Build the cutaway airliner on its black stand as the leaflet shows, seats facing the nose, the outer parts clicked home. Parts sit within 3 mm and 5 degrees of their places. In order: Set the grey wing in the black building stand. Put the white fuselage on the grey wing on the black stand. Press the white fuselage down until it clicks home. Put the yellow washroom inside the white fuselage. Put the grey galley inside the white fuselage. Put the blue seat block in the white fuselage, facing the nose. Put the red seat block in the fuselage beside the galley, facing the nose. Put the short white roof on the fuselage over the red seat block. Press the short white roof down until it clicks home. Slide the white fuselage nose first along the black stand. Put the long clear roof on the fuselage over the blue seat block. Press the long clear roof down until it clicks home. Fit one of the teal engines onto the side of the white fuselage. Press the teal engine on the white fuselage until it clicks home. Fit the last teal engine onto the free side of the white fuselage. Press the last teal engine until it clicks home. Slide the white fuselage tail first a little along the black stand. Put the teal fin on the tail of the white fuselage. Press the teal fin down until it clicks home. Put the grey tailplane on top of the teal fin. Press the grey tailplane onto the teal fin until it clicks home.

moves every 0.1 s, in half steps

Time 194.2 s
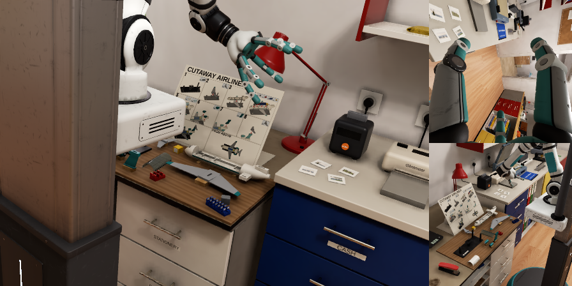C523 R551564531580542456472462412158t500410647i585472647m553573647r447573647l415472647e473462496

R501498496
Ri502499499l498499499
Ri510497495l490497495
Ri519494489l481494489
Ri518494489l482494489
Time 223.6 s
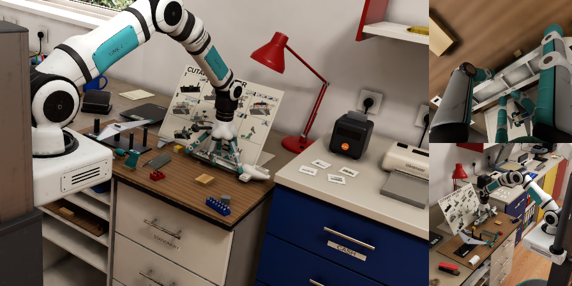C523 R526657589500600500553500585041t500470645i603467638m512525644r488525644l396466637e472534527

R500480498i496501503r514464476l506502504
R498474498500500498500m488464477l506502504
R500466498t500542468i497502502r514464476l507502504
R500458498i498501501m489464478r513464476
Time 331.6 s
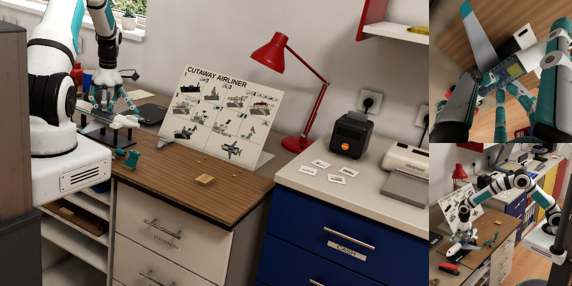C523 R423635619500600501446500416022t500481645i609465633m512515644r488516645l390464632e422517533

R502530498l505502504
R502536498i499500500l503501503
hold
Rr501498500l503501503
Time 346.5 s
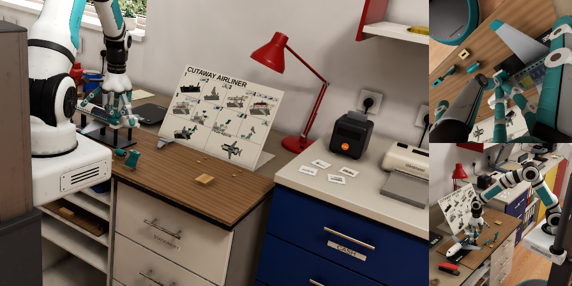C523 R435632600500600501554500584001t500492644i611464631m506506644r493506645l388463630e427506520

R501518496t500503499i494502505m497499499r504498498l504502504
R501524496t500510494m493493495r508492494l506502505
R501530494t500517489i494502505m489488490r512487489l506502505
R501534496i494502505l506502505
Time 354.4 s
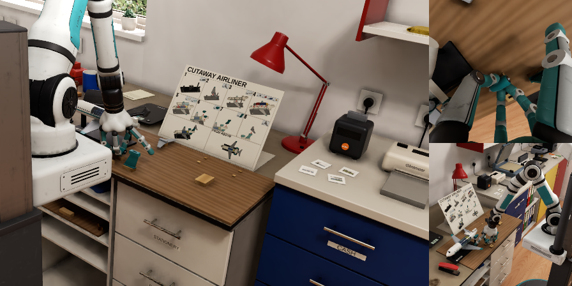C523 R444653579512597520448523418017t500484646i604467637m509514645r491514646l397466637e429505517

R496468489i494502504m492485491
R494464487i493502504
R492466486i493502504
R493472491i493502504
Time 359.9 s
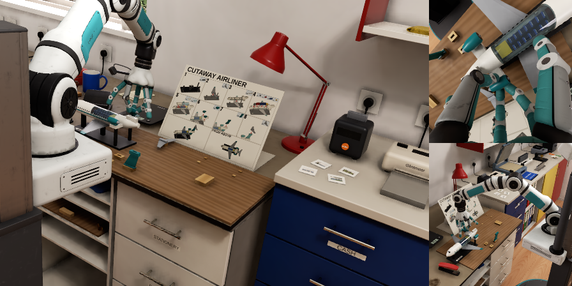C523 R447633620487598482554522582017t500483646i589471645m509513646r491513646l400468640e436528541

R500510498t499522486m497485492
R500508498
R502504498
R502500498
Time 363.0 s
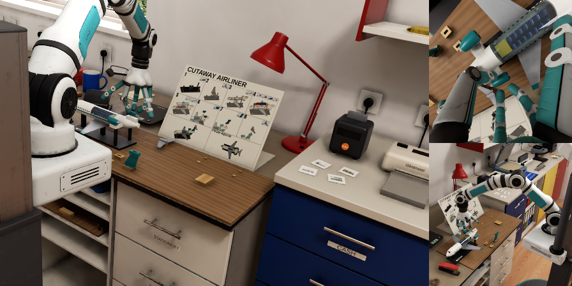C523 R447632620493599490554512583030t500477646i612464630m513519647r487518646l390464631e435523537

Rl497499497
hold
R501494496502500498500t500502501m498497500r502498501
R501490496505500495500t500506501m496494500r504495501
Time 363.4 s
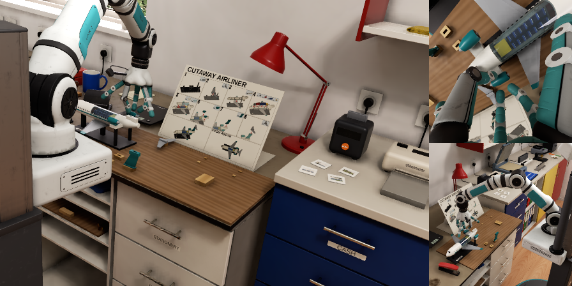C523 R447632620494599492554511583028t500478647i612463629m513518647r487518647l387464629e434523537

R501490494507500493500t500509500m494491500r506492500
R499494494509500493500t500509500m497495500r504495500
R499498494509500493500m496495499r504494499
R501500494509498493500t500502500m499498499r501498499
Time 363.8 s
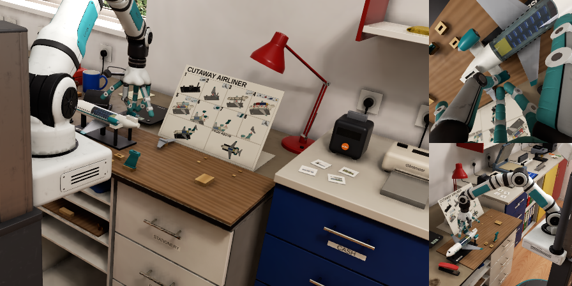C523 R447631620499600498554502584011t500487647i612463629m508511647r492511647l387464629e433519534

R501500494507500495500t500506497i499501501m495494497r504494497l502500502
Rt500502500i501500500m499499500r501498500l500499500
R500500498502500500500t500504498i500500501m498497498r503497498l501500501
R500504498t500510494i495501504m494493494r507492494l502501502
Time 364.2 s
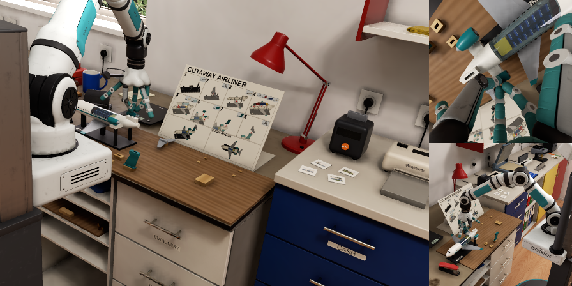C523 R447632620500600500554500584004t500491645i612464630m507508646r493508646l388463630e432517532

R500508498t500499500i500499500m499500500r501500500l500500499
R500512498t500497502i502499498l499500499
R501516496t500496502m500503501r501502501
R501522496t500505497i498501501m496496497r505496496l502501502
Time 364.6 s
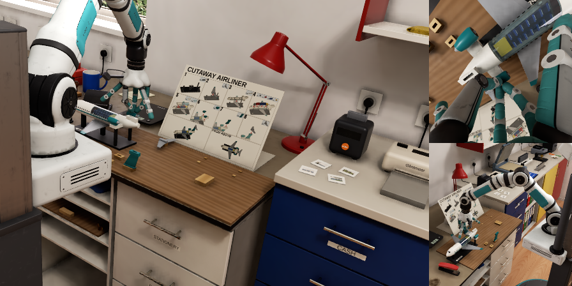C523 R447633620500600501554499584006t500491645i612463630m506510646r493509647l387463629e432518533

R501528496t500502499i497501502m498497498r503497497l506502505
R501530496r503496497
R501532496i501500499l504501504
hold
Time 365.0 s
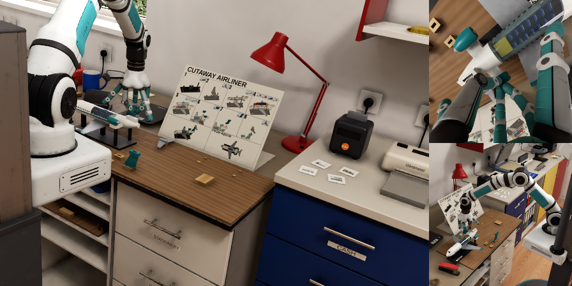C523 R447633620500600501554499584007t500490645i605465636m506511646r493510646l393465634e433518533

hold
R501520496t500502499i502499498m499496498r502496498
R501508496t500497501m502500499r499501499l498500498
R501496496t500490502i503499498m505505500r496506500l495499496
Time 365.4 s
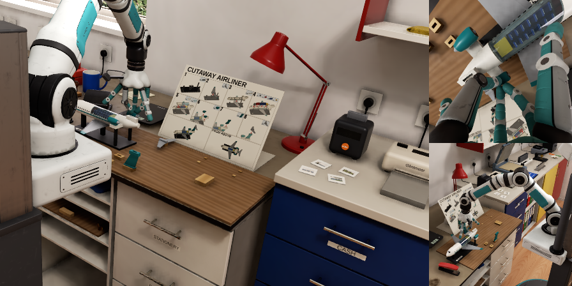C523 R447633620500600500554500584008t500490645i604466636m507511646r492510646l393465634e432518533

R501482496t500488502i505499496m506506500r495507500l494498495
R501468496t500488502i504499496m505506501l495498495
R501464494t500495501i505499496
R503474480t500499500i505499496
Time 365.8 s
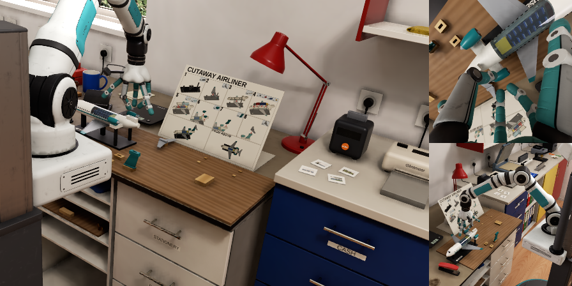C523 R447628619500600501554500584027t500477647i610464632m512517646r488517646l390464632e432516531

R507486461i504499496l496499496
R510494445l496499496
R509504439i501499499
R507512446i502499498
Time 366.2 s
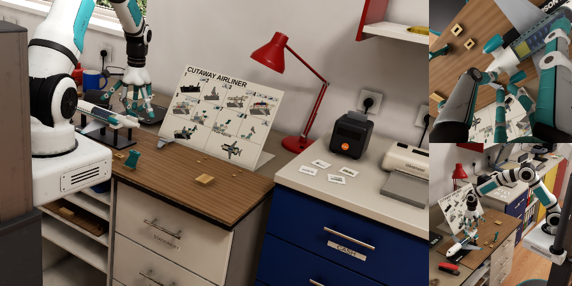C523 R449628608500600501554499584027t500478647i610464632m512517646r488517646l390464631e432510524

R507516461l496499496
R504520478
R501522492i501500499
R500518498
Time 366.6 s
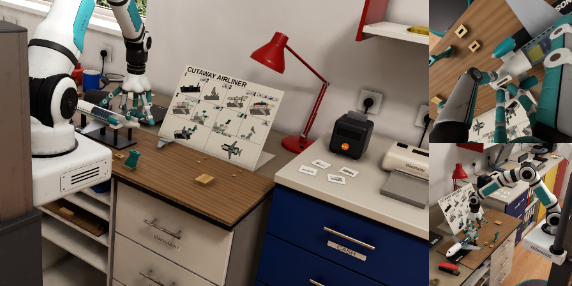C523 R450633604500600500554500584027t500478647i612464630m512517646r488517646l389464631e433509523

R500512498l497499497
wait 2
Rl498499498
hold
Rt500502500m499499500r501499500l499499499
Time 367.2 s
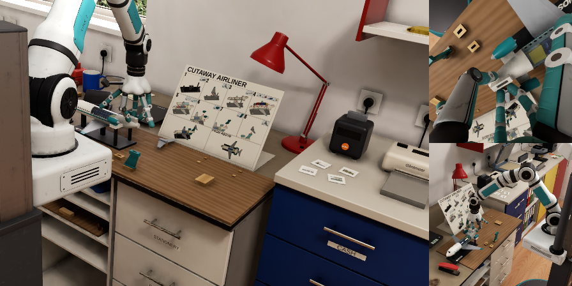C523 R450634604500600500554500584027t500478647i612464630m512517646r488517646l387464629e433510524

Rt500505500m497496500r502496500
Rt500505500
Rt500505500m497496500r503496500
Rt500505500m497496500r503496500
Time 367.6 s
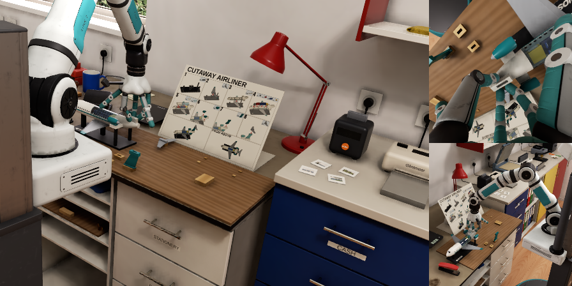C523 R450634604500600500554500584018t500483647i612464630m510514647r490514646l387463629e433510524

Rt500505500m497496500r503496500
Rt500505500m497496500r503496500
Rt500500499m497495500r501499500
Rt500510494i499500501m495493495r505493495l501501501
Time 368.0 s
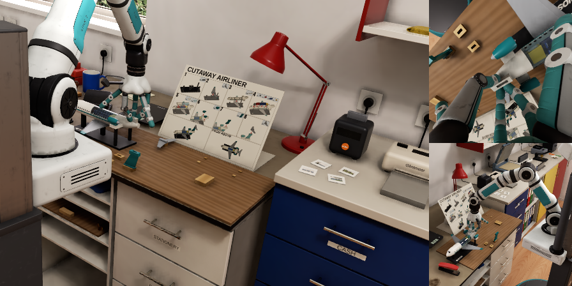C523 R450634604500600500554500584012t500486648i612464630m508511648r492511648l387463629e433510524

R500500498t500527480i495501504m486480483r514480483l503501503
Rt500540464i494502505m479471468r521470469l506502505
Rt500541459i494502505m478469465r522469466l506502505
R503496496i494502505m479469466l506502505
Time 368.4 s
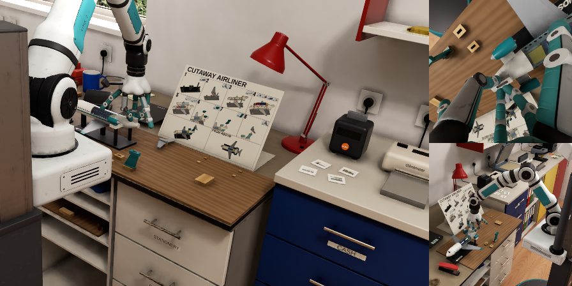C523 R450634604500600500554500584006t500488646i607465634m505509646r494509645l392465634e433510524

R510496492i494502505l506502505
R518496487i494502504r520469467l506502505
R525496482t500540461i494502504l506502504
R528496480i494502504
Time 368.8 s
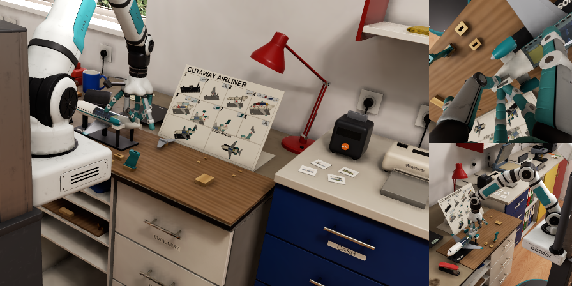C523 R452634603500600501554499584006t500488645i600467639m506509646r494509645l399467639e434509523

R526496480i493502504m480469466
R521496483i493502504l504502503
Rl506502503
R505496493i496502502r519469468
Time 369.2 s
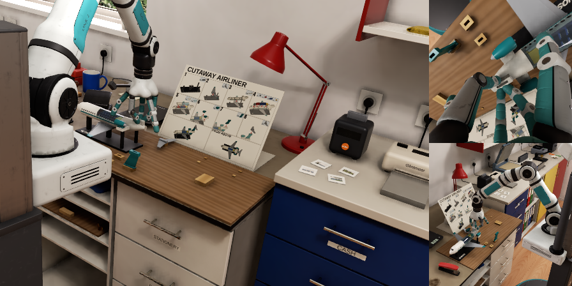C523 R456634600500600501554499584006t500488645i593470643m506509646r495509645l403469642e436509522

Ri497501502l502501501
Ri497501501m480468466l503501502
Rt500533472m484474476r515475477l503501501
Rt500513493i500500499m494490494r506490494l502500501
Rt500499500i502499499m500501500r499500500l499500499
